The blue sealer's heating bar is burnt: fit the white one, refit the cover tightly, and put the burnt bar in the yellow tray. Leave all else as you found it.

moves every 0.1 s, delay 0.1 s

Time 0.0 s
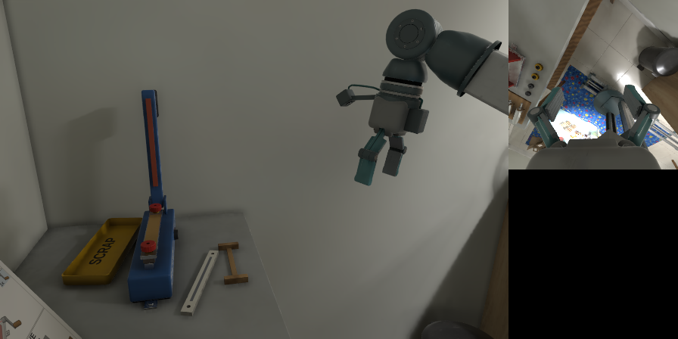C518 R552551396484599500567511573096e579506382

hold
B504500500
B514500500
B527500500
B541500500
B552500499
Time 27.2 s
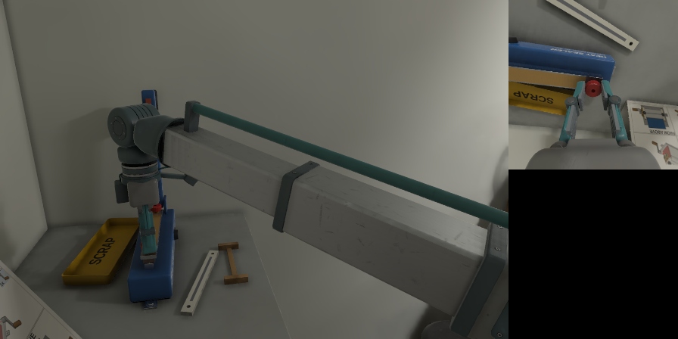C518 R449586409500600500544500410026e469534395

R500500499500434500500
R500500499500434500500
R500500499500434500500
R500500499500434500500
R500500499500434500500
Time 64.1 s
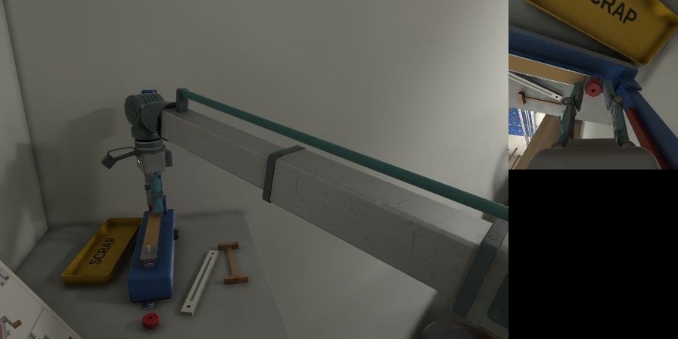C518 R440586456500600500460500591035e458533439

R500500500500569500500
R500500500500569500500
R500500500500570500500
R500500500500570500500
R500500500500570500500
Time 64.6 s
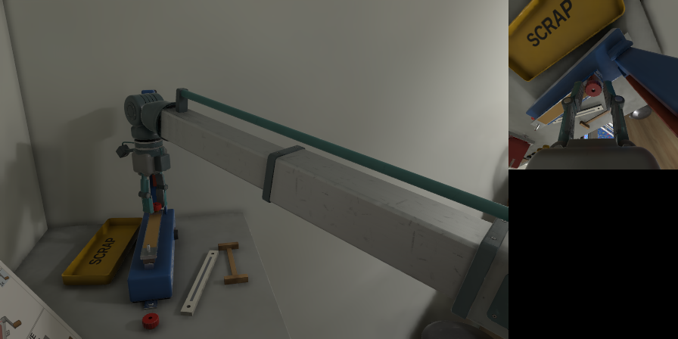C518 R440586456500600500556500583035e458533439

R500500500500569500500
R500500500500569500500
R500500500501569500500
R500500500501569500500
R500500499501569500500
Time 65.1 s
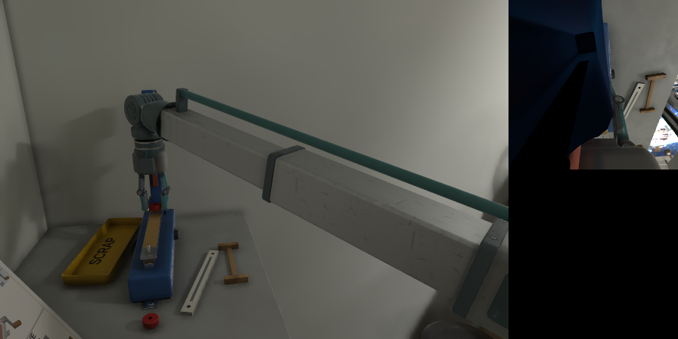C518 R440586456501600500600499495035e458533439

R500500500500570501500
R500500500500570501500
R500500500500570500500
R500500500500569500500
R500500500500569500500
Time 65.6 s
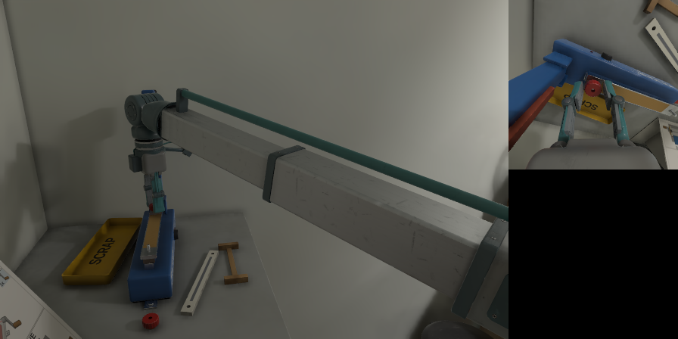C518 R440586456500600500548500412035e458533439

R500500500500568500500
R500500500500559500500
R500500500500545500480
R500500500500517500500
R500500500500489500500
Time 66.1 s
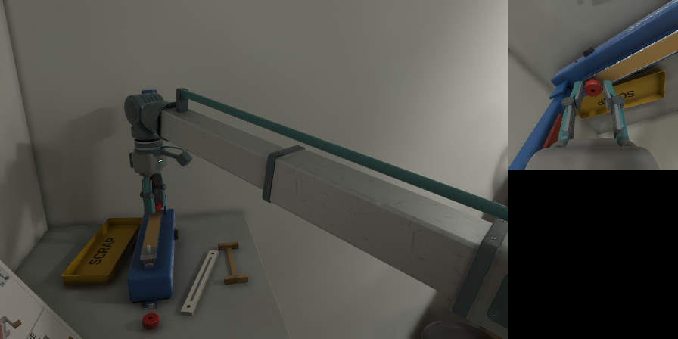C518 R440586456500600500465500406032e458533439

R500500500500461500500
R500500500500444500500
R500500500500434500500
R500500499500431500500
R500500499500430500500
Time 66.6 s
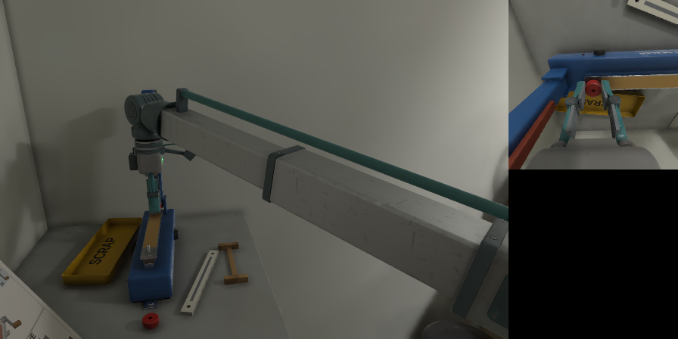C518 R440586456500600500528500404026e458533439

R500500499500431500500
R500500499500431500500
R500500500500431500500
R500500499500430500500
R500500499500430500500
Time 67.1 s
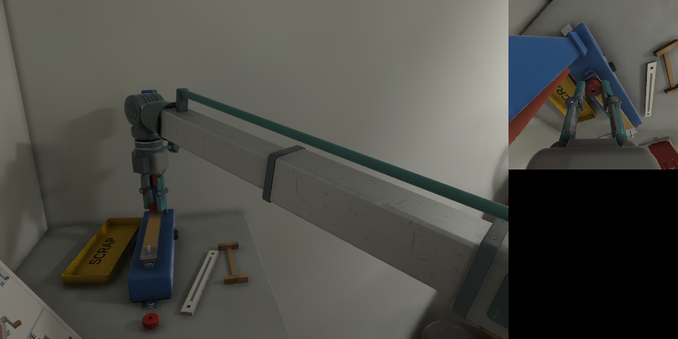C518 R440586456500600500596500473026e458533439

R500500499500430500500
R500500499500431500500
R500500499499431499500
R500500499499431499500
R500500499499430499500
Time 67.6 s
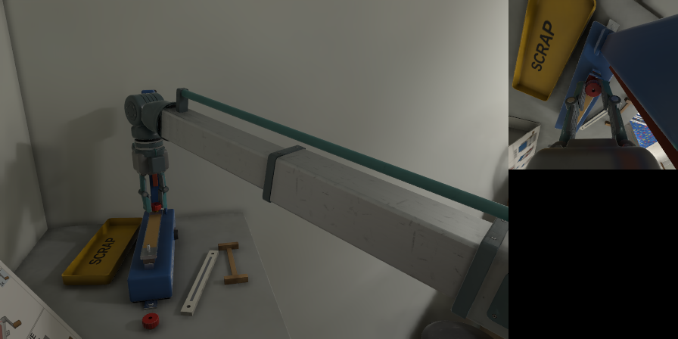C518 R440586456500600500573500568026e458533439

R500500499500430500500
R500500499500430500500
R500500499500431500500
R500500500500431499500
R500500500500432499500
